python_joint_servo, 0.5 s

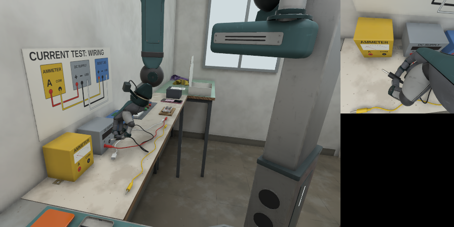R joints -55 68 112 -27 60, 294 405 105, -38 37 -85, 92 12 -36, 1, tips 18 35 106, 19 55 108, 7 45 65. Torso joints 916. Base. Camera -238 698 412, 68 -65 -33, -68 -73 4
arm.servo_j([-0.968, 1.188, 1.957, -0.467, 1.054])
arm.gripper.move(0.001)
arm.move_thumb(0.018, 0.035, 0.106)
arm.move_index(0.019, 0.055, 0.108)
arm.move_middle(0.007, 0.045, 0.065)
torso.move(0.916)
base.move(0.000, 0.000, 0.000)

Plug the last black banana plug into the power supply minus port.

arm.servo_j([-0.872, 1.219, 1.903, -0.337, 1.332])
arm.gripper.move(0.000)
arm.move_thumb(0.018, 0.038, 0.105)
arm.move_index(0.019, 0.052, 0.106)
